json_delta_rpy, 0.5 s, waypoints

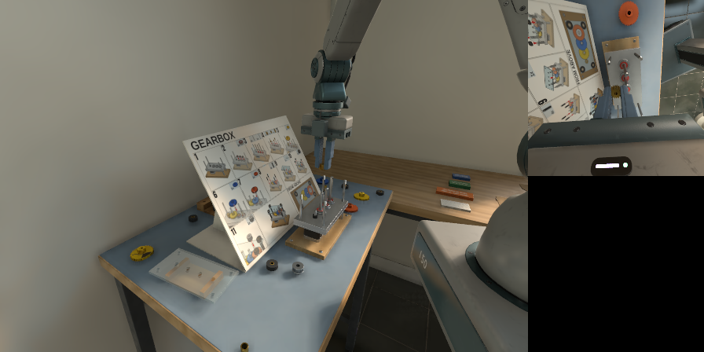R 349 -290 1028, 0 0 -100, -92 39 0, 14. Base. Camera 345 320 1231, 24 -90 -37, -97 -25 -1

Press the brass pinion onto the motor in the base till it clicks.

{"arm": {"position": {"x": 7.4, "y": 81.6, "z": -51.7}, "rotation": {"roll": 0.2, "pitch": 0.4, "yaw": 2.8}, "grip": 0.00}}
